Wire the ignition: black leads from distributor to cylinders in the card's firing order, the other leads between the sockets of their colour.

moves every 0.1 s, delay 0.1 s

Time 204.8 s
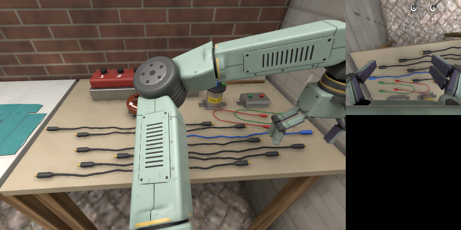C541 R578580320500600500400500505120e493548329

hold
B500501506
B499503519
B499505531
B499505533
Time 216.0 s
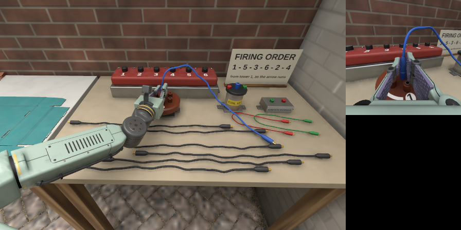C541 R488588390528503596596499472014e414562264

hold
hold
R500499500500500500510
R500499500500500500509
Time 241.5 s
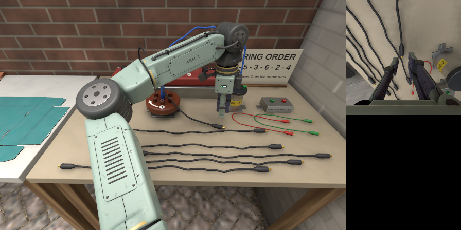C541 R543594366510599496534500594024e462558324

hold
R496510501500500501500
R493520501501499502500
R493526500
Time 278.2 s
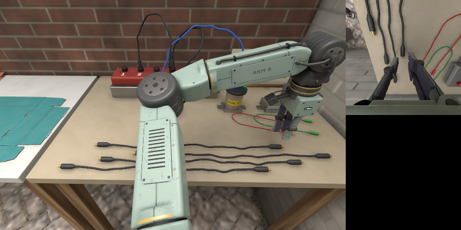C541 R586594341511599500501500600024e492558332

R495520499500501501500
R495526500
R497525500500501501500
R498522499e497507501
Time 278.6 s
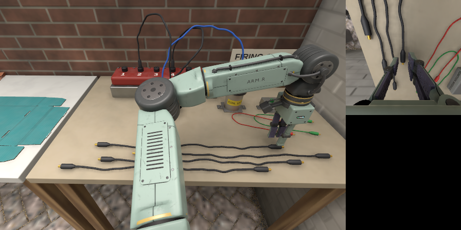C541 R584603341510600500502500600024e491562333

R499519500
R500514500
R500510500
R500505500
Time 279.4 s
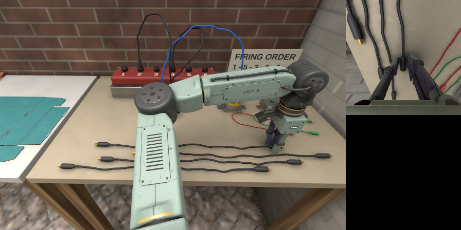C541 R584610341509600501503499600021e489565333

hold
hold
hold
hold
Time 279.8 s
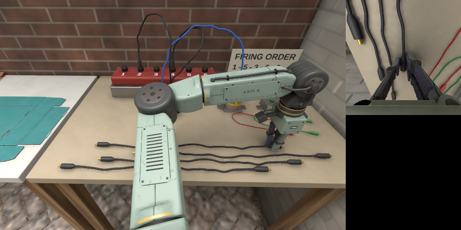C541 R584610341509600501503499600015e489565333

hold
R500489500501501501500
R498475502505504503500
R492459510512509508500e508466493
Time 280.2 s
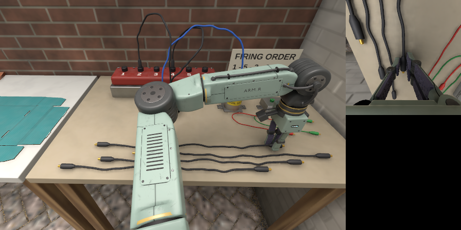C541 R583607341508600502504498600015e490565333

R485451518518514512500e508457489
R476452528521516514500e500457486
R469461534521515515500e491466486
R464469540520514516500e485472486
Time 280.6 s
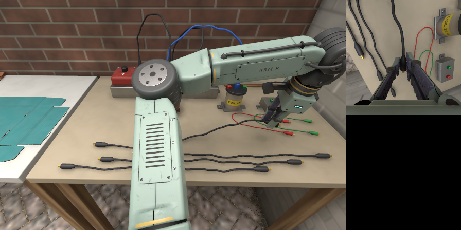C541 R576589350494596527525476594014e491549329

R462474543520514517500e481476486
R462478545520514518500e480480486
R463481546520514518500e479493492
R464483548519513519500e479501495
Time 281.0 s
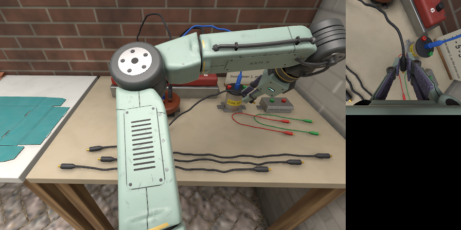C541 R560578369480581556552461576014e484539323

R467485549518513519500e479507498
R469486552519514521500e479514501
R472487554519515522500e478518502
R476490557519515522500e479522503
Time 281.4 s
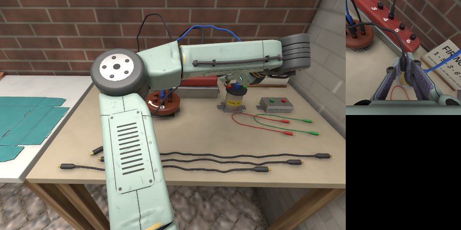C541 R546571390473556578576463553015e475542322

R480493558518515522500e481527504
R486498558517515522500e484526504
R490502557516515522500
R494506551514514520500
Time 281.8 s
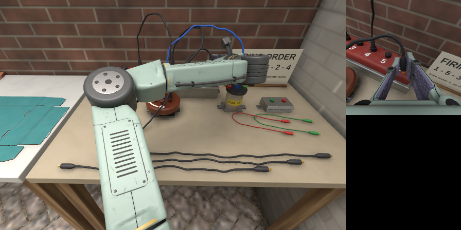C541 R538568414478527594594481528015e468551324

R497509540511511516500
R500508526507508510500
R501507516504505506500
hold
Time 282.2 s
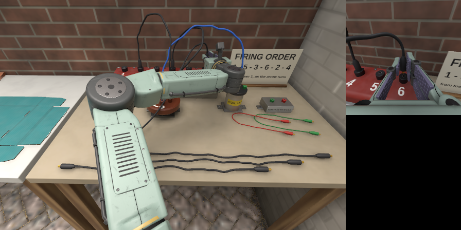C541 R536571429487509599599499513014e466555324

R501502502
hold
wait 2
R500500500500501500500
R500503500
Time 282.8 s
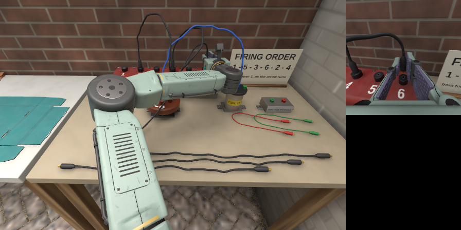C541 R536572430488508599599500512014e466556325

R500508500
R501510500501500500500
R501509500
R500510499
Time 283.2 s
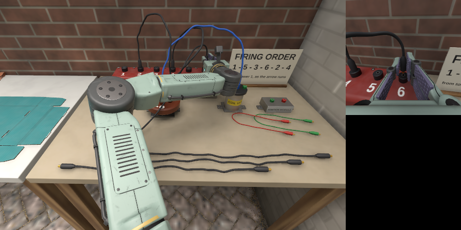C541 R536574430489508599599500511014e465557325

R500511500
R500514501498500500500
R500518501496500500500
R500519502495500499500
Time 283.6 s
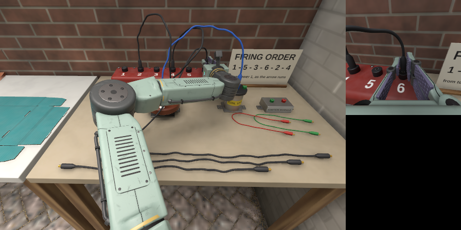C541 R537577430489507599599500511015e466560326

R500518502
R500510501497500500500
R500503500499500500500e501495499
R500499500
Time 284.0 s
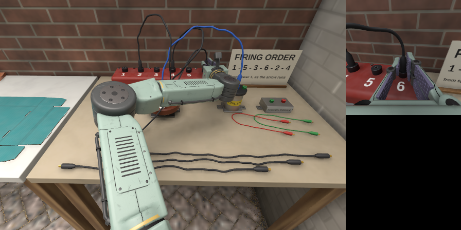C541 R537579431489508599599499511015e466561326

R500498500500500500500
hold
hold
R500498500500500500510
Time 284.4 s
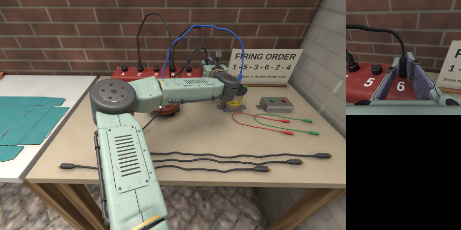C541 R536578430489508599599499511015e466559325

R500498500500500500509
hold
hold
R500501498
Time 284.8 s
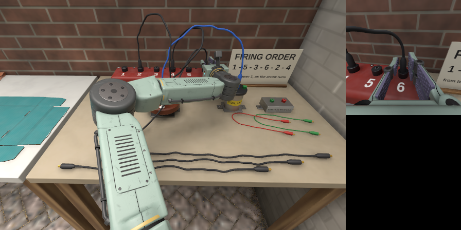C541 R536578430489508599599499511024e466559325

R501498487
R502495474501502500500
R502495463505512496500
R499497457508523492500
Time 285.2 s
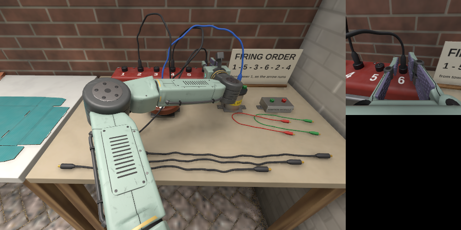C541 R537576423492506599600499508024e463557324

R495498455508531493500
R494498455507534497500
R493498459504533501500
R492498464502532505500
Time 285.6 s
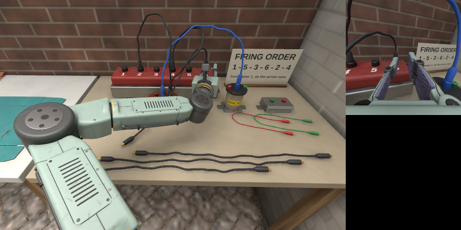C541 R536575404535496594593493465024e438562308

R491499469500530509500
R490500473499528511500
R489499476498526514500
R487499479498526516500
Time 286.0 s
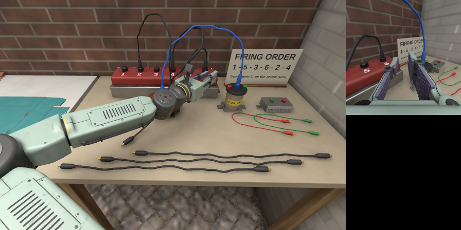C541 R532575391570503572572503430024e423565288

R485499480497526519500
R483499481496526521500
R481498481496525524500
R478498481495525527500
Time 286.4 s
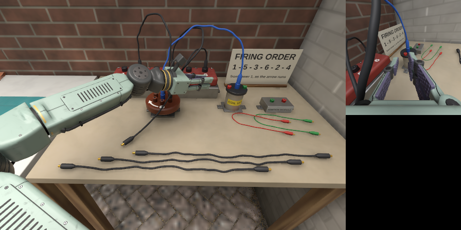C541 R526574383586528542539515409024e422558282

R474497480495523529500e519469512
R471497480494521531500e517481516
R464499479493518532500e515487516
R458500476493515534500e514488513
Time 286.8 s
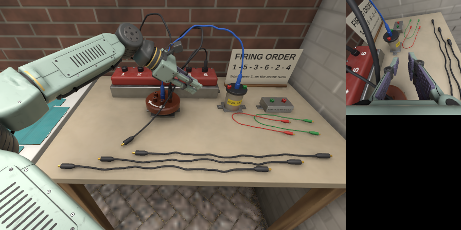C541 R515573374575565512502516401024e428546286

R450501471493510535500e508492506
R445501469493505535500e502497501
R442503469493498532500e498493490
R442506469493492529500e494490480
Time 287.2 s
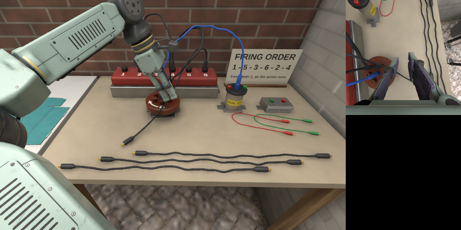C541 R494573362536593497485503401024e431543288

R442508468494484526500e492489473
R445510470496477524500e490493471
R453515475498471520500e489500475
R464517482500469516500e489508484
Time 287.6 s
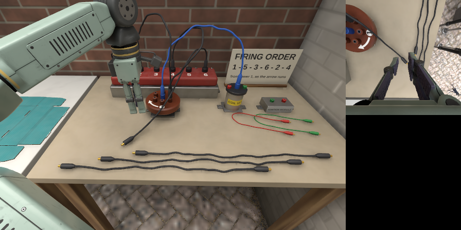C541 R473576350506600495507495400024e427540277

R478516490500472511500e493507491
R491511496501480506500
R497506498501488503500
hold
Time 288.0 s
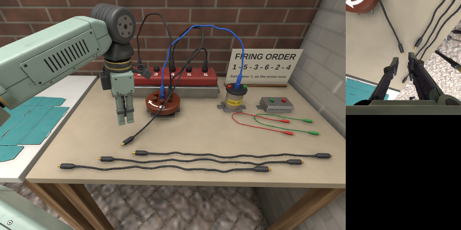C541 R463583345491599495547500412024e424542272

hold
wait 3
R501500500
hold
hold
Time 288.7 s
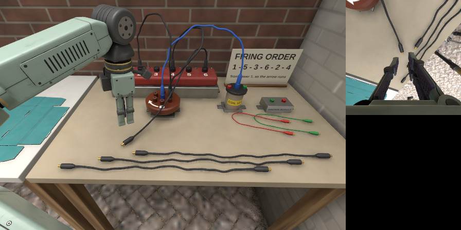C541 R463583345491599495548500412024e424541272

hold
R499512503501494498500
R498525506502488496500
R497536506503486496500
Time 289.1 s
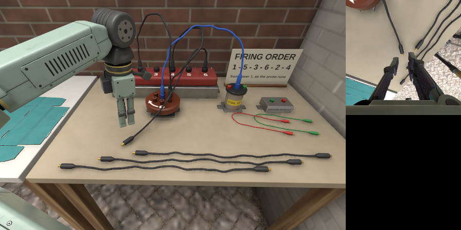C541 R463586346493600496553500415024e423542272

R498540505503488497500
R499538503502490497500
R499533502502493497500
R500526501501496499500
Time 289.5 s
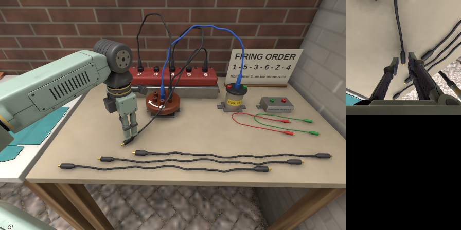C541 R462602348498600498566500425024e420549270

R500520500
R500514500
R500509500
R500505500
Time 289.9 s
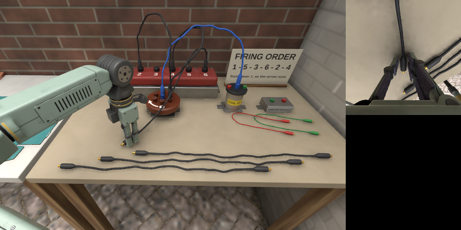C541 R462610348499600499568500427024e418553270

hold
R500502500500500500476
hold
hold
hold
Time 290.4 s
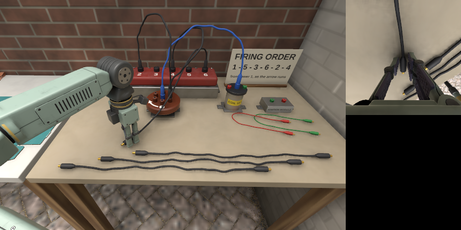C541 R462611348499600499568500427020e418554270

hold
hold
hold
hold
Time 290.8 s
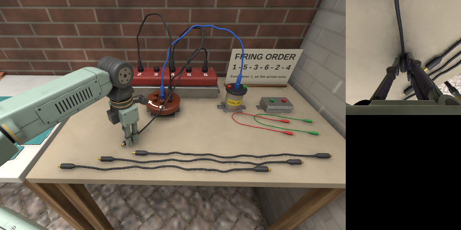C541 R462611348499600499568500427014e418554270

hold
hold
R500493500500503499500
R500486498500509497500
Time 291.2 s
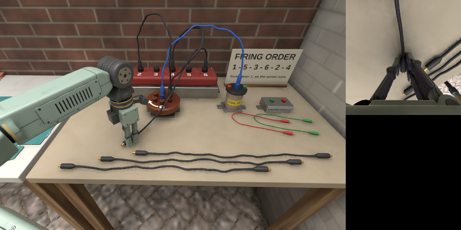C541 R462611348499600499568500426014e418554270

R502482494499519493500
R503484491498527489500
R502487490497531486500
R500490488496531484500e496514499
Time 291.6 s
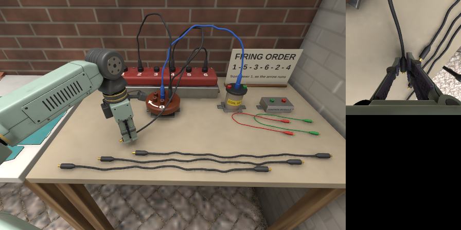C541 R463604345510599496542492410014e417557268

R499492488495530482500e498506498
R498494488495529480500e500499499
R498496490494526477500e501498502
R498497492493522475500e501503506
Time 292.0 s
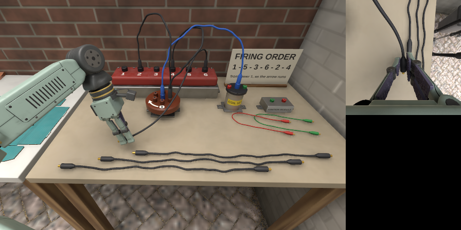C541 R462601340532593480497480402014e416560267

R500497497492517471500e503505514
R502495504492511470500e504511521
R505490516492503468500e504524526
R509485528492495468500
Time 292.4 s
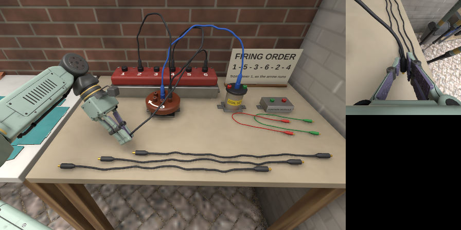C541 R463598340561569462467479408014e417562273

R513481540494487470500
R516477550496480473500
R516476555498476478500e505521513
R516476556499473481500
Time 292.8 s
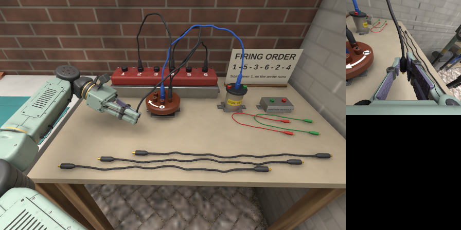C541 R468590358590534474478484404014e419576284

R517478558502470485500
R517479557504468488500
R516484552505468492500
R516489544506468495500
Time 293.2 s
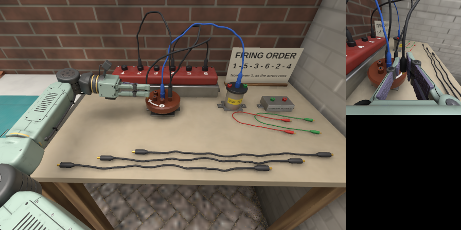C541 R475580382598515514516488402014e419581284

R516495535507469499500
R517500526507471502500
R518504518505479503500
R518506513503488503500
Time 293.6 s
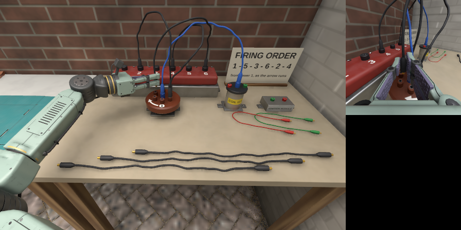C541 R482579396584511553554497416014e416584276

R515506510
R511505507501498500500
R506503504
hold
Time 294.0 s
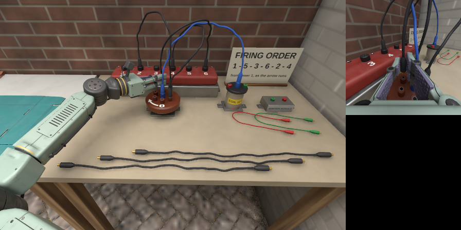C541 R487581400580511559560499420014e416584276

R502501499
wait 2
R502505499
R502510499501500500500
R503513499
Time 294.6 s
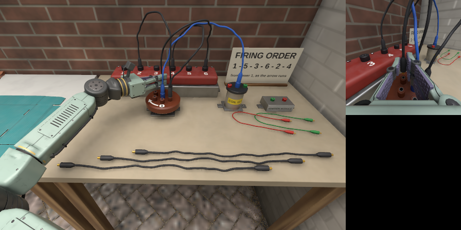C541 R487581400580510560560499420014e416585276

R504514499
R503512498
R503513498500501501500
R504518498498501502500
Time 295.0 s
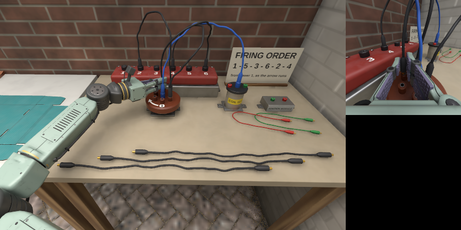C541 R487585400579509560560500420014e416588276

R504524499496501503500
R504525500
R504524500
R504515499497501502500
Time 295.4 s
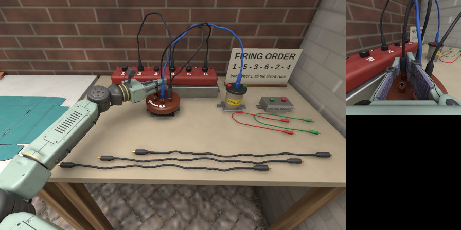C541 R487586401579509560560501420015e416590277

R504507499498501501500
R503505499
hold
hold
